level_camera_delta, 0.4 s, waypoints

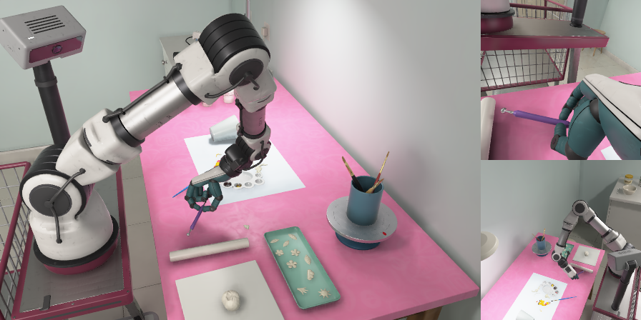R -116 726 875, -15 91 -39, -93 0 36, 0, tips 18 35 106, 19 55 107, 7 44 66, -10 41 59. Camera 1518, -1 54 84, 100 1 0

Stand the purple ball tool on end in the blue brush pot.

R533428494519509484500t500503499i501496498m500500500r500501499
